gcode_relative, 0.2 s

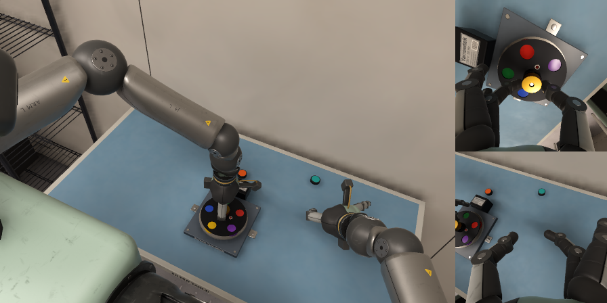R 566 -344 164, 60 31 -73, 46 -89 0, 44, tips 0 -32 145, 23 102 130, 0 30 147, -23 102 129. L 512 -80 70, 0 0 -100, -94 -34 -1, 28, tips 0 25 145, 23 -78 145, 0 -21 146, -23 -78 145. Base. Camera 13 -297 929, 61 26 -75, 43 -90 4

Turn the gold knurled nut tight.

T1 G91 G1 X0.0 Y0.0 Z0.0 A0.0 B0.0 C0.0 S43.9
T2 G91 G1 X0.1 Y0.1 Z-0.3 A0.1 B0.1 C1.0 S29.0
T2 M100 (thumb) 0.0 6.6 1.5
T2 M100 (middle) 0.0 -8.6 2.1
